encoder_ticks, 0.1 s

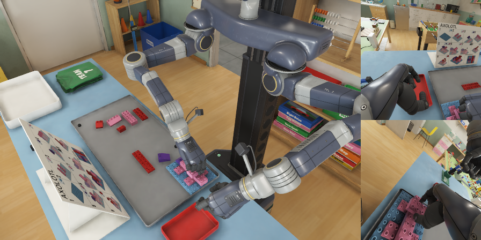R joints 6 82 -95 82 92 -48 -15, 415 150 842, 0 0 -100, 4 100 0, 15, tips 15 26 124, 15 67 125, 7 45 63, -10 42 56, -22 42 51. L joints 79 98 -102 88 140 -42 4, 513 304 950, -4 -68 -73, -99 -5 10, 15, tips 17 -26 107, 17 -67 108, 6 -44 74, -10 -40 66, -22 -39 59. Torso joints 498. Base. Camera 831 625 1649, -45 -60 -67, -78 63 -4
2115,2981,970,2979,3092,1501,1876,15,15,26,124,15,67,125,7,45,63,-10,42,56,-22,42,51,2952,3167,889,3053,3643,1570,2096,15,17,-26,107,17,-67,108,6,-44,74,-10,-40,66,-22,-39,59,498,0,0,2048

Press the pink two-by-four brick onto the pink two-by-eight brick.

2115,2979,969,2979,3090,1502,1876,0,17,46,118,18,47,119,7,45,63,-11,42,56,-21,42,51,2952,3167,889,3053,3643,1570,2096,15,17,-25,107,17,-68,108,6,-44,74,-10,-40,65,-21,-39,59,498,0,0,2048
